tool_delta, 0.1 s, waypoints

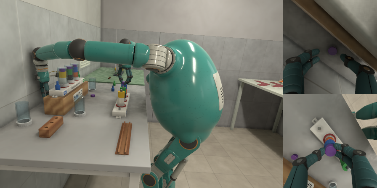R -94 256 1144, 2 100 -3, 81 -3 -59, 19, tips 0 -19 145, 12 17 145, -12 18 146. L -508 333 969, 6 100 5, 59 0 -80, 53, tips 0 36 146, 12 -35 147, -12 -35 147. Base. Camera 386, 2 28 96, 100 -7 0

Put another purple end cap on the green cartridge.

R500500501501500500485t500525488i500482493m500481493 L500500506499500501501t500500500i500500500m500499500 B499500500
